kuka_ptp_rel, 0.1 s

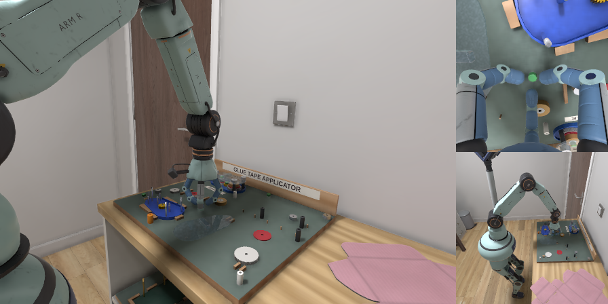R joints -11 36 108 -2 30 -32, 459 90 31, -1 0 -100, 71 70 -1, 24, tips 0 -20 133, 17 10 133, -18 10 133. Torso joints 303. Base. Camera 15 -418 357, 72 66 -23, 68 -73 4

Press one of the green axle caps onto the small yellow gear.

PTP_REL {A1 -0.01, A2 0.39, A3 0.03, A4 -0.22, A5 -0.40, A6 0.39}
GRIP(22.3)
